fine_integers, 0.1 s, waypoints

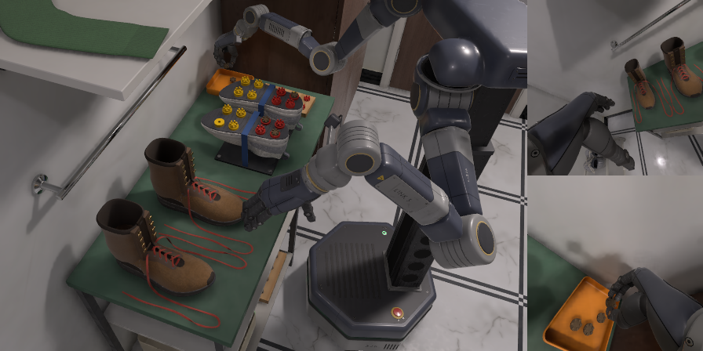R 597 -463 102, 0 0 -100, 95 -32 -1, 16, tips 14 31 124, 24 62 125, 6 62 125, -10 43 56, -22 42 51. L 403 441 411, 0 0 -100, -100 0 0, 96, tips 15 12 123, 21 -106 124, 4 -106 125, -13 -107 122, -28 -104 102. Base. Camera 426 972 1144, 1 -65 -76, -100 -3 1
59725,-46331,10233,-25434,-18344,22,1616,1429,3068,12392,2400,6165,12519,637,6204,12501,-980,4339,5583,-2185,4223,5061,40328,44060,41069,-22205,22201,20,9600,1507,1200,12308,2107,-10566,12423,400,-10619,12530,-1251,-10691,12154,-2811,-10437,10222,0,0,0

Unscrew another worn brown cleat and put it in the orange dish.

59823,-46150,8244,-25418,-18390,5,136,1586,4169,12088,2287,5627,12381,625,5722,12313,-1027,4266,5557,-2153,4181,5073,40278,44127,41054,-22215,22224,6,9600,1506,1200,12308,2107,-10566,12424,400,-10619,12530,-1251,-10691,12154,-2811,-10437,10222,4,71,-4
